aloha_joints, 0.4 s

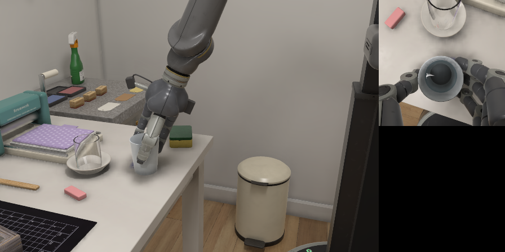R joints 70 50 -1 107 -138 0 -129, 259 -589 65, 11 -38 -92, -96 -28 0, 65, tips 0 -46 176, 30 31 178, 0 42 178, -30 29 178. Torso joints 819. Camera 1012 -217 448, -88 -30 -37, -33 95 0
[1.215, 0.868, -0.025, 1.870, -2.406, 0.006, -2.246, 0.43, 0.000, -0.046, 0.176, 0.030, 0.031, 0.178, 0.000, 0.042, 0.178, -0.030, 0.029, 0.178, 0.819]

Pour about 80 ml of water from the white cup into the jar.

[1.175, 0.855, -0.066, 1.872, -2.387, -0.014, -2.227, 0.30, 0.000, -0.030, 0.173, 0.030, 0.023, 0.176, 0.000, 0.034, 0.177, -0.030, 0.022, 0.176, 0.819]
